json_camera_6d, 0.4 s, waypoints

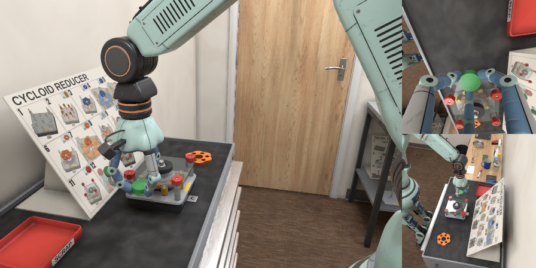R -118 103 620, 1 93 38, -61 -29 74, 33, tips 0 -23 145, 22 13 145, -21 13 146. Base. Camera 1380, 0 -93 -37
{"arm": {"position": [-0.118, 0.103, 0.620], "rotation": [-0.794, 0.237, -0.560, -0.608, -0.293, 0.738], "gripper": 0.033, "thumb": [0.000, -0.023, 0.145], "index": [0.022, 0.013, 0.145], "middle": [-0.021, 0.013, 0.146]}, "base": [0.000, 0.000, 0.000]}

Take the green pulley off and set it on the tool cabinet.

{"arm": {"position": [-0.124, 0.160, 0.617], "rotation": [-0.995, 0.043, -0.086, -0.096, -0.374, 0.922], "gripper": 0.019, "thumb": [0.000, -0.007, 0.139], "index": [0.001, 0.001, 0.134], "middle": [0.001, 0.000, 0.134]}, "base": [0.000, 0.000, 0.000]}
